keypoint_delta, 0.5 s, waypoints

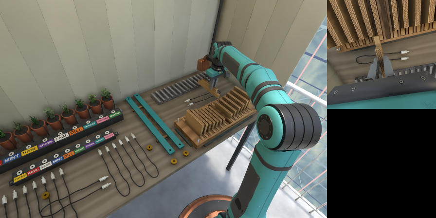R 299 672 871, 0 100 0, -83 0 -56, 13. Base. Camera 805, 2 70 71, 100 -3 0

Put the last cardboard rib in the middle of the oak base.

R545508377496500497503500502 B500500500
